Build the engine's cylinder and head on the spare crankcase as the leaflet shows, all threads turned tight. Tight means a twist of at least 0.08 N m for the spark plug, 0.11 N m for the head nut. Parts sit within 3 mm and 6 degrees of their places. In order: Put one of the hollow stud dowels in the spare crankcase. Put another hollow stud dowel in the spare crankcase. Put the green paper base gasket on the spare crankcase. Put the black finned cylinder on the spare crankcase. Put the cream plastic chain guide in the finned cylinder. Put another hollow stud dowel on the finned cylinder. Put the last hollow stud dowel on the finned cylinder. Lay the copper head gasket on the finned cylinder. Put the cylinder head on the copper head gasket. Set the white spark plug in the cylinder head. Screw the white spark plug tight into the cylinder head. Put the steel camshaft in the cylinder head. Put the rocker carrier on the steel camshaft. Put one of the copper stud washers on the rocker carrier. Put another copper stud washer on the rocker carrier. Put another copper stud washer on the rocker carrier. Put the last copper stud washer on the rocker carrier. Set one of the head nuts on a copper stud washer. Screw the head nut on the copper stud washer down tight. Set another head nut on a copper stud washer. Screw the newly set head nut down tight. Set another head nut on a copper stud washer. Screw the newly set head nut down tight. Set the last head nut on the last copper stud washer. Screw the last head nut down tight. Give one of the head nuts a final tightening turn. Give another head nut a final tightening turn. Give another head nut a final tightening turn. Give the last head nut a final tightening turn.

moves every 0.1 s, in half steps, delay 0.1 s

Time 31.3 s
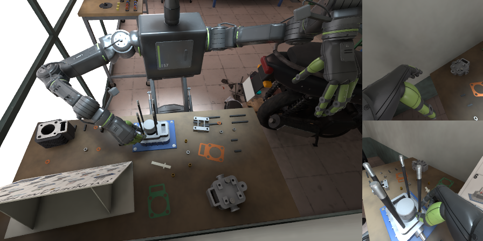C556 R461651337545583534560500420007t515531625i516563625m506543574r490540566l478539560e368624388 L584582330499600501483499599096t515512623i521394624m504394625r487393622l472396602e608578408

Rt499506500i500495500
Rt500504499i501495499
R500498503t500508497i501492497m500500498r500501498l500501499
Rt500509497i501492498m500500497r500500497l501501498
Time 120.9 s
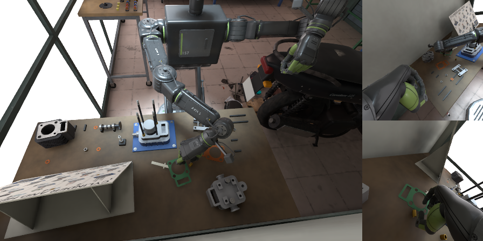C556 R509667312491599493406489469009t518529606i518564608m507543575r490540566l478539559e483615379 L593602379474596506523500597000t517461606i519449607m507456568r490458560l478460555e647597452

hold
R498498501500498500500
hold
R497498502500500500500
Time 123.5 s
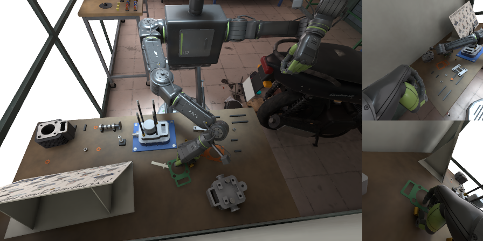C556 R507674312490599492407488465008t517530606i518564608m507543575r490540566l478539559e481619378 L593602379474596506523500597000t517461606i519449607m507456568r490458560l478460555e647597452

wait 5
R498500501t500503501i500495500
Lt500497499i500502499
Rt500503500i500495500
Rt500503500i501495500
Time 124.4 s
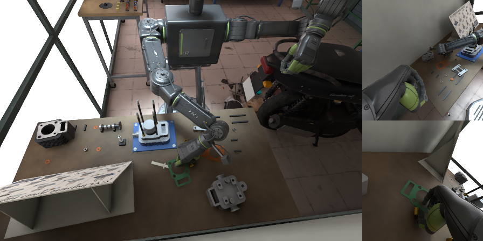C556 R507673312490599492407488465005t517532607i518561608m507543575r490540566l478539559e481619378 L593602379474596506523500597000t517461606i519449607m507456568r490458560l478460555e647597452

Ri501495500 Lt501498499
Rt500502500i501495500
Rt500502500i500495500
Rt500498500i500499500
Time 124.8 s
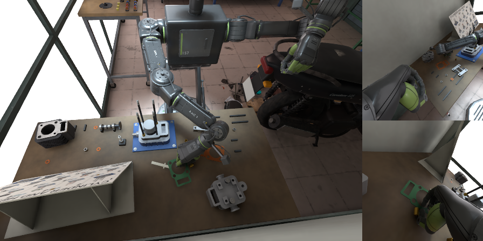C556 R507674312490599492407488465000t517535606i519555608m507543575r490540566l478539559e481619378 L593602379474596506523500597000t517461606i519449607m507456568r490458560l478460555e647597452

Rt501502498i501496497m500500498r500501499l501500499
Rt501506496i502493495m500500497r500500497l501500497
R500500503t501509496i501492495m500500497 Li500501500
Ri501492495m500500497r500500497
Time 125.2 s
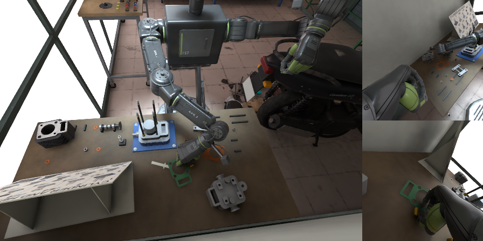C556 R507674312490599492407488465000t518535606i519554608m507543573r490540565l479539558e481619378 L593602379474596506523500597000t517461606i519449607m507456568r490458560l478460555e647597452

R497502502t501510496i502490494m500500497r500500497l501500498
Rm500500497r500500497l501501498
Rm500500497r500500497l500501498
Rm500500497r500500497l500500498 Lt500499499
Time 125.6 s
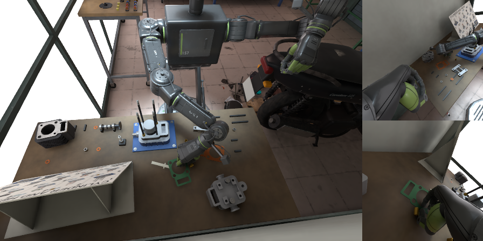C556 R507674312490599492407488465000t518535606i519554608m507543569r490540561l479539555e481619378 L593602379474596506523500597000t517461606i519449607m507456568r490458560l478460555e647597452

Rm500500497l500500498
Rm500500497r500501498l500501498
hold
Rt501509496m500501498r499501499l500501499 Lt501498499
hold
R498498501m500501498r499501499l500501499
R498496501
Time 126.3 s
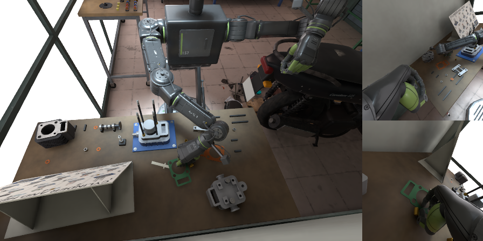C556 R507674312490599492407488465000t518535606i519554608m507544564r490541557l479541552e481619378 L593602379474596506523500597000t517461606i519449607m507456568r490458560l478460555e647597452

R498492501
R497486502r500502499
R497482502
R497480502
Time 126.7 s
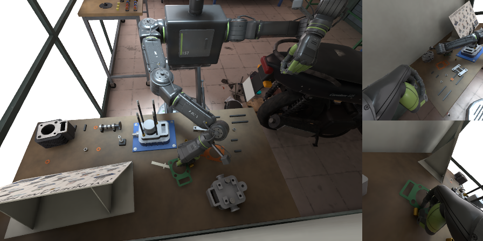C556 R507672312490599492407488465000t517534607i519554608m507545562r490542556l478542551e480618378 L593602379474596507523500597000t517461606i519449607m507456568r490458560l478460555e647597452

R498480501
R498482501t501511494
R498482501 Lt500497499i500502499
R497484502
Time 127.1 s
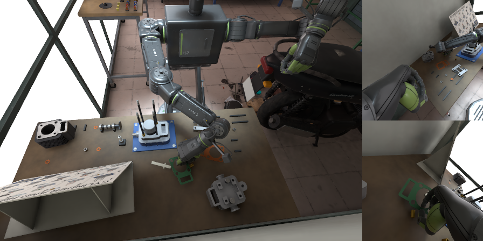C556 R507669312490599492407488465000t517534608i519553607m507545562r490543556l478542551e480616378 L593602379474596506523500597000t517461606i519449607m507456568r490458560l478460555e647597452

R497488502
Rt501512493i501492496
R498496501 Lt501498499
hold
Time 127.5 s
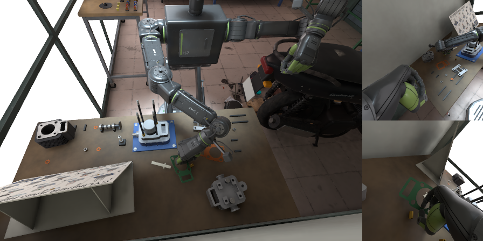C556 R507667312490599492407488465000t517534608i519552607m507545562r490543556l478542551e479615378 L593602379474596506523500597000t517461606i519449607m507456568r490458560l478460555e647597452

hold
hold
Rt501511493i501494497
Rt501510494i501495498
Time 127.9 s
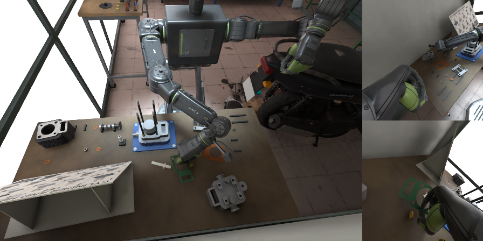C556 R507667312490599492407488465000t517534608i519552607m507545562r490543556l478542551e480615378 L593602379474596506523500597000t517461606i519449607m507456568r490458560l478460555e647597452

Rt501509494i501496498
Ri501496499
Rt501508495 Lt500499499
Rt501507496 Li500501499
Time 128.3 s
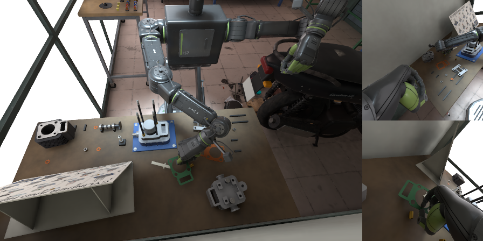C556 R507667312490599492407488465000t517535606i519554609m507545562r490543556l478542551e480615378 L593602379474596506523500597000t517461606i519449607m507456568r490458560l478460555e647597452

Rt501505497
hold
hold
Lt501502503i499496507
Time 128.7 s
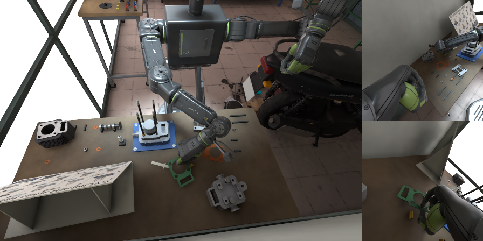C556 R507667312490599492407488465000t517536605i519555610m507545562r490543556l478542551e480615378 L593602379474596506523500597000t517461606i519449607m507456568r490458560l478460555e647597452

Lt500515514i496479517m500500502r500500501l501500501
Lt498534519i494457518m500501504r500500502
Rt501504499i501494495 Lt498544513i497455509m499500505l500500502
Lt499532504m499500505r500500502
